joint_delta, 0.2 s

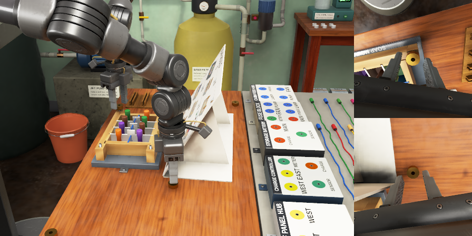R joints 85 21 -127 67 -52 10 -44, 598 -278 45, 0 0 -100, 7 -100 0, 38. L joints 83 10 -111 107 -70 -13 152, 416 85 87, 0 0 -100, 55 84 0, 44. Torso joints 828. Base. Camera 603 -1092 624, 1 89 -45, 100 -2 -2

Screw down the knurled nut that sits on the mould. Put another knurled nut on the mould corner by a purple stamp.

R474489496469517499490500 L488504497492509491492460 B500500500
